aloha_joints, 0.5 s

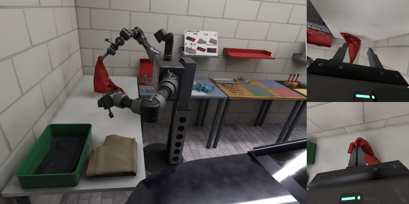R joints 137 46 -109 122 -71 -7 -20, 571 -285 1203, 72 6 -69, 8 -100 0, 2. L joints 87 69 -90 115 -35 27 68, 494 237 1017, 16 -83 -53, 98 18 0, 60. Torso joints 709. Base. Camera 342 1350 1626, -14 -88 -46, -99 12 7
[1.517, 1.197, -1.573, 2.001, -0.618, 0.463, 1.195, 0.55, 2.397, 0.810, -1.899, 2.125, -1.238, -0.130, -0.341, 0.02, 0.709, 0.000, 0.000, 0.000]

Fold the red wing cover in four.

[1.515, 1.197, -1.574, 2.000, -0.617, 0.462, 1.193, 0.55, 2.553, 0.609, -1.878, 2.025, -1.214, -0.045, -0.251, 0.00, 0.710, 0.000, 0.000, 0.000]
